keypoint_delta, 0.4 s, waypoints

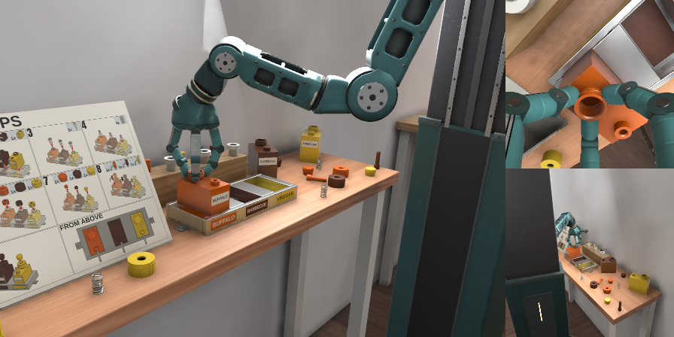R -103 295 902, 1 100 -1, 92 -1 -40, 26, tips 0 -21 150, 19 11 151, -18 11 151. Base. Camera 397, 1 30 95, 100 -4 0

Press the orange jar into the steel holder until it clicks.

R500501500493501503509500496t500493500i505502500m494504500
